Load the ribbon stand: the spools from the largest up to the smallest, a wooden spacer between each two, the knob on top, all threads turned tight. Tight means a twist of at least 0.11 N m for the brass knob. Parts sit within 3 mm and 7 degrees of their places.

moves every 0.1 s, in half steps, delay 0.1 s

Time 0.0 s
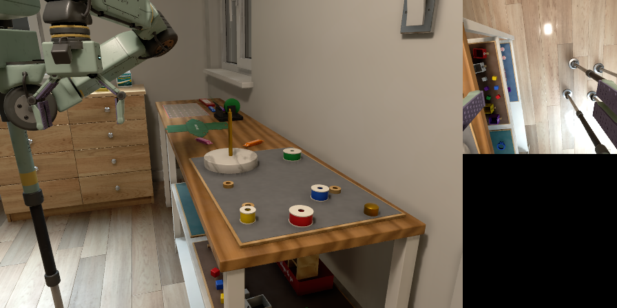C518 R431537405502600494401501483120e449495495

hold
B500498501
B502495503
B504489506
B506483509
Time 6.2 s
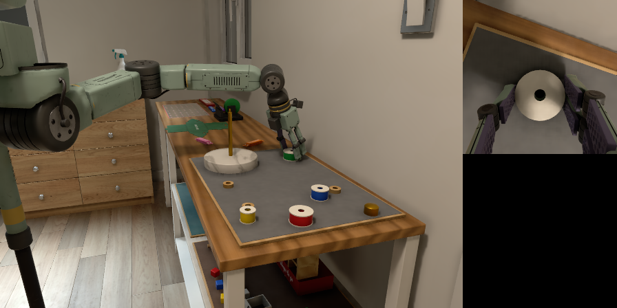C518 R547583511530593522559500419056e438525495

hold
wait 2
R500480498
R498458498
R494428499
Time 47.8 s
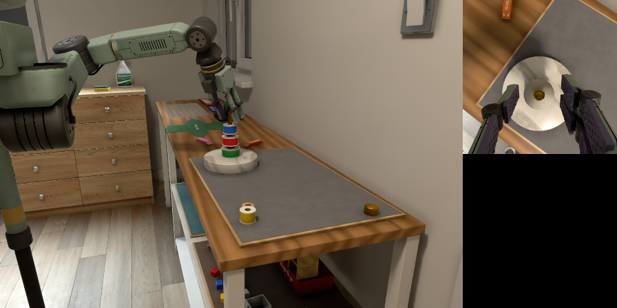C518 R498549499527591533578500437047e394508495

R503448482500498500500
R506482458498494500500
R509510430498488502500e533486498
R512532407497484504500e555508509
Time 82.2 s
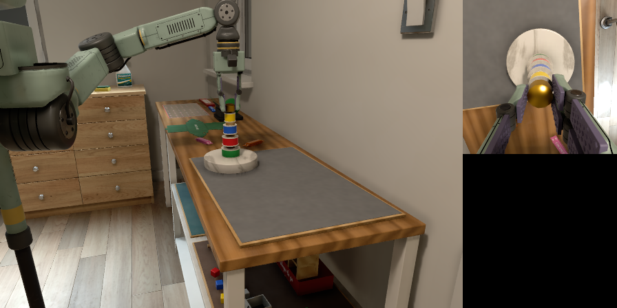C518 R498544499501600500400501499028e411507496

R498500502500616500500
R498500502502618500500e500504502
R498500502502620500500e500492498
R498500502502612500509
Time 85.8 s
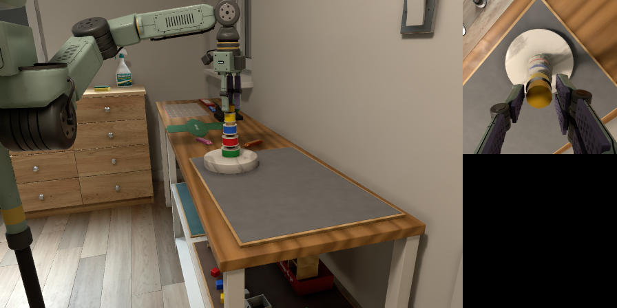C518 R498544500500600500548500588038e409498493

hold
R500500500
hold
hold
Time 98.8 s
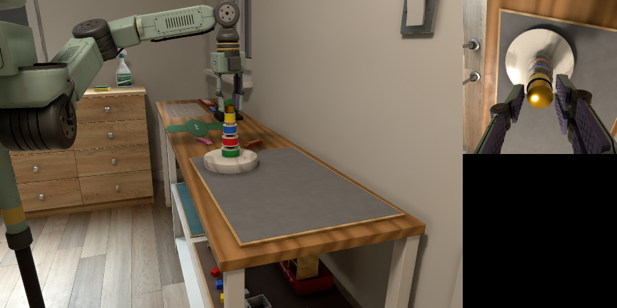C518 R498545500500600500590500543038e409499493

hold
hold
hold
hold
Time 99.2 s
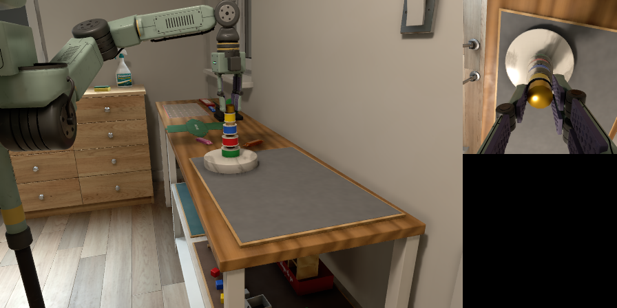C518 R498545500500600500590500544029e409499493

hold
R500500500500500500495
hold
hold
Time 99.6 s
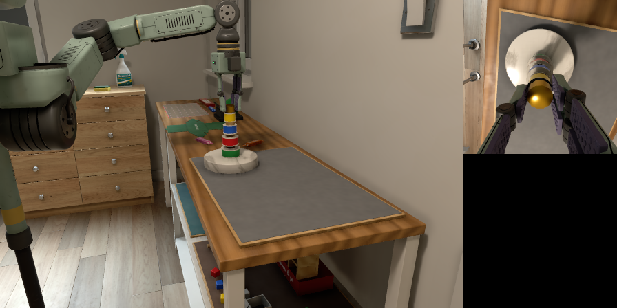C518 R498545500500600500590500544029e409499493

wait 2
R500500500500542500500
R500500500500584500500
R500500500500608500500
R498500500500608500500
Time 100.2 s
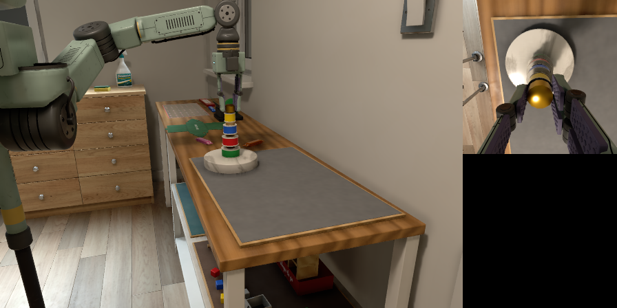C518 R498545500500600500599500517028e409501494

R498500500500608500500
R498500500500606500500
R498500500500608500500
R498500500500608500500e502506502
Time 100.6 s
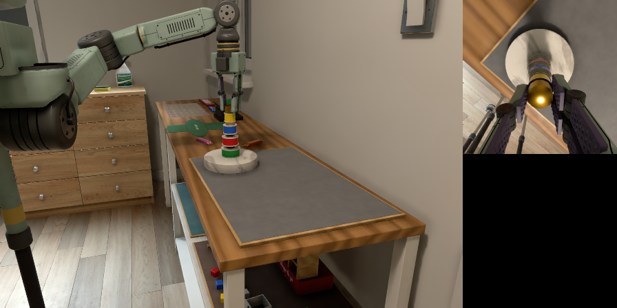C518 R498545500500600500583500445028e411506496

R498500500500606500500
R498500500500608500500
R498500500502606502500e498494498
R498500500502608502500
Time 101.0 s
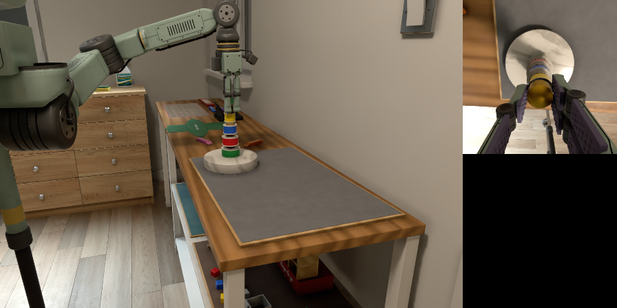C518 R498545500501600500522500403028e411509497

R498500502500610500500e500500500
R498500502500606500500e496492497
R498500502500608500500
R498500502502608500500e504502501
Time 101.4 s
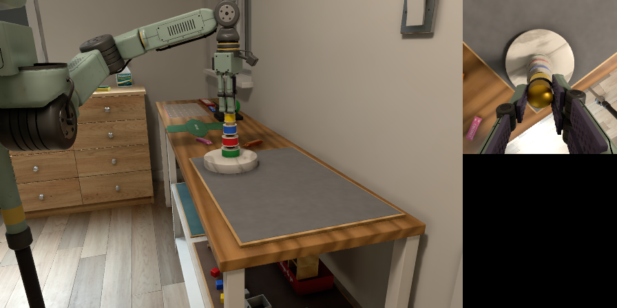C518 R498545500501600500450500414028e411508496

R498500502502610500500e498492498
R498500502502604500500
R498500502500582500500e500500500
R498500502500558500500
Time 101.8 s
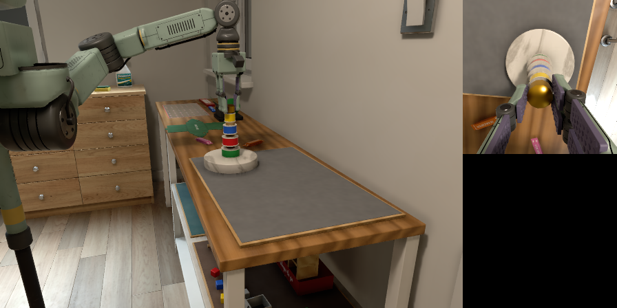C518 R498545499500600500404500471028e411507496

R498500502500546500500
R498500502502542500500
R498500502502542500500e499484496
R498500502500540500500e495476493
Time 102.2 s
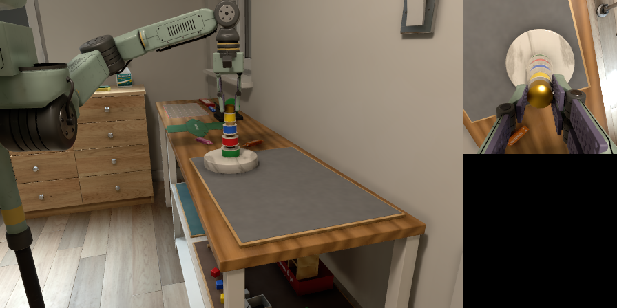C518 R498545499500600500400500509028e411509497

R498500502500542500500
R498500502500540500500
R498500502500542502500
R498500502500540502500
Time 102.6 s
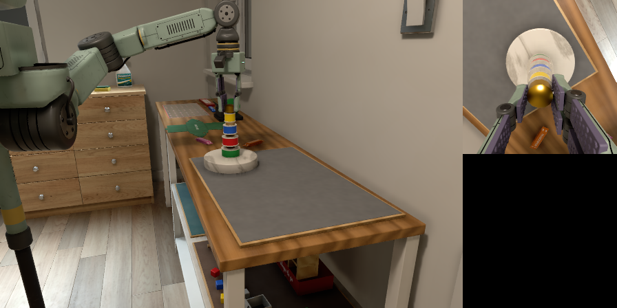C518 R498545500501600500407501536028e410507496

R498500502502532500500
R498500502502522500500
R498500502500516500500
R498500502500514502500
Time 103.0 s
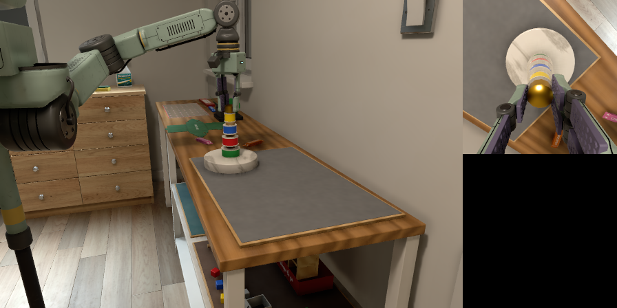C518 R498545500501600500417501556028e411509497

R498500502500514502500
R500500500500498500500
hold
hold
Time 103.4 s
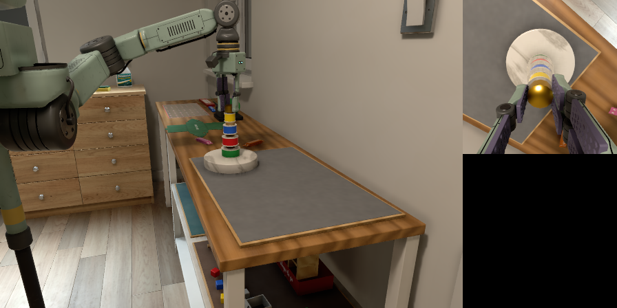C518 R498545499501600499421501562029e411509497

hold
hold
R500500500500498500522
hold
hold
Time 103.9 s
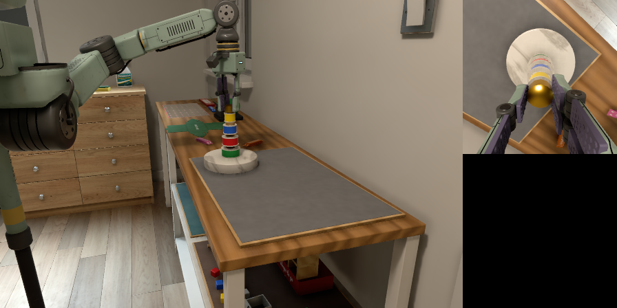C518 R498545500501600499420501560031e411509497

R500500500
hold
hold
R500496500
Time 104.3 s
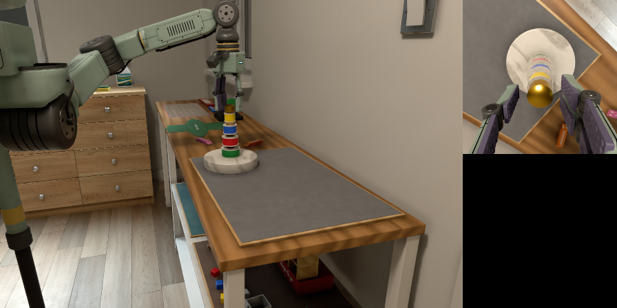C518 R498545500501600499420501559051e411509497

R500480500
R498462500
R497448495502500498500
R490444490505500495500
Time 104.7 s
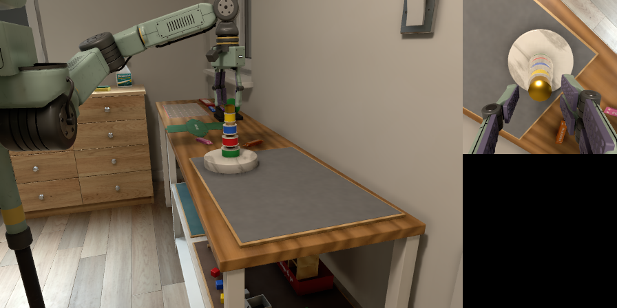C518 R498540499501600499420501559051e411507496

R474450475512500488500
R460464462518500483500
R456476455520500481500
R459484458518500483500
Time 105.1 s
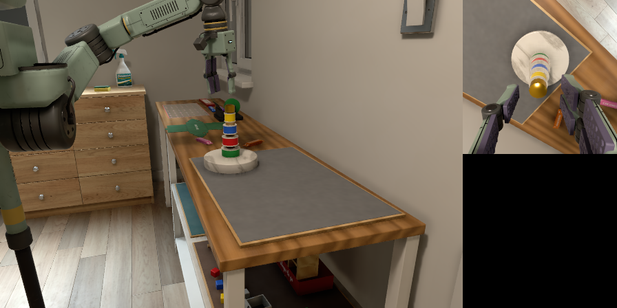C518 R492530494510599509420503560051e404502494

R468490467513500486500
R479494480508500491500
R492498490
R496500497
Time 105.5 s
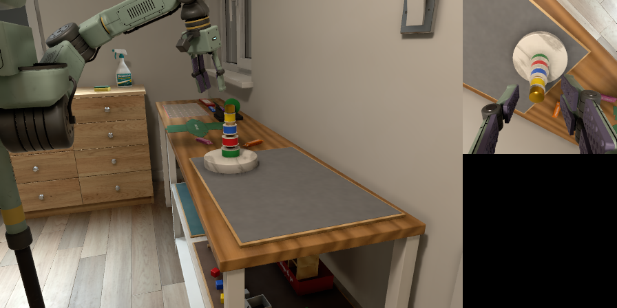C518 R486528488519596518420504560050e392502493

hold
R500500502500500500500
hold
hold
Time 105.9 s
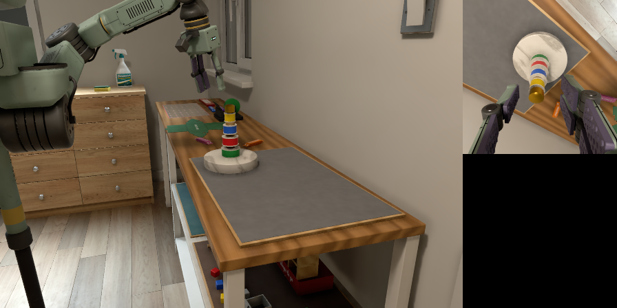C518 R486528488519597518420504560051e392502493

hold
hold
hold
hold
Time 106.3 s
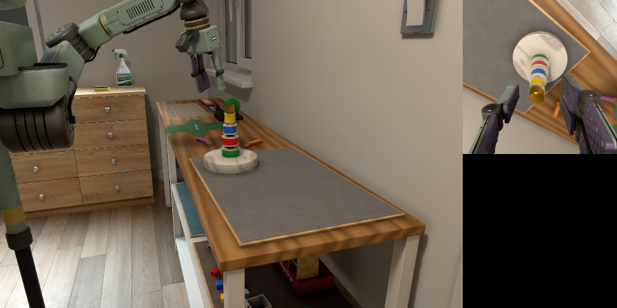C518 R486528488519597518420504560051e392502493

hold
hold
hold
hold
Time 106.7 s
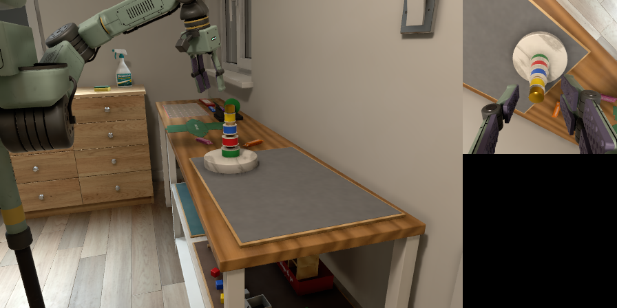C518 R486528488519597518420504560051e392502493

done
